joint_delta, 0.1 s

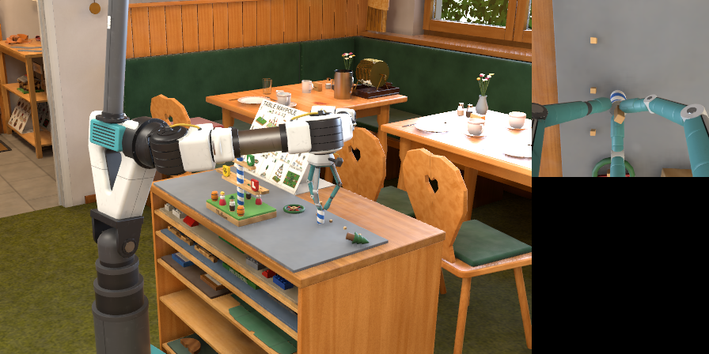R joints 110 50 -108 85 -82 81 73, 608 -256 831, 0 0 -100, -78 63 0, 11, tips 0 -18 200, 9 1 197, -8 1 196. Torso joints 242. Base. Camera -987 -1546 1628, 68 66 -32, 69 -72 0

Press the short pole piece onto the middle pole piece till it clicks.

R525474516471520543472489t500500500i487498495m513499495 B500500500
